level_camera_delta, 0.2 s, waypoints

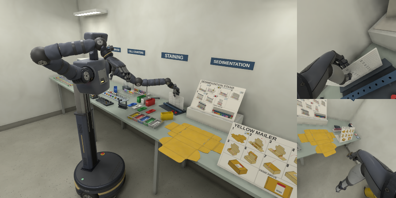R -168 244 968, 0 100 0, 97 0 -26, 96, tips 15 -12 123, 21 106 124, 4 106 125, -13 107 122, -28 104 102. L 328 624 1746, 10 99 6, -83 12 -54, 22, tips 15 -28 124, 21 -65 126, 4 -65 125, -12 -66 122, -28 -68 110. Base. Camera 777, 1 36 93, 100 -2 0

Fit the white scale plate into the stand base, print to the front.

R500500500t500500500 L500500500500500500488t500495500i500507500m500507500r500506500l500507500 B500500500
